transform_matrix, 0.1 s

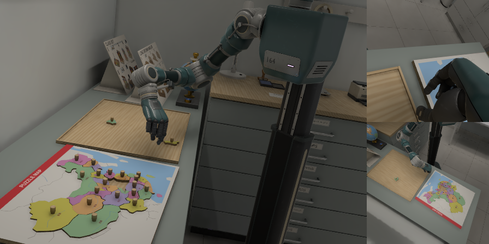R 363 -236 76, 2 1 -100, 9 100 1, 11, tips 15 29 124, 15 65 125, 6 43 74, -10 40 66, -21 39 60. Base. Camera 1080 677 564, -63 -70 -33, -76 63 14
matrix: -0.996 0.092 0.021 0.363 0.093 0.996 0.007 -0.236 -0.020 0.009 -1.000 0.076; gripper: 0.011; thumb: 0.015 0.029 0.124; index: 0.015 0.065 0.125; middle: 0.006 0.043 0.074; ring: -0.010 0.040 0.066; little: -0.021 0.039 0.060
base: 0.000 0.000 0.000

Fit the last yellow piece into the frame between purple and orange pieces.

matrix: -0.999 0.034 0.010 0.312 0.034 0.999 0.008 -0.261 -0.010 0.008 -1.000 0.076; thumb: 0.015 0.028 0.124; little: -0.021 0.039 0.059
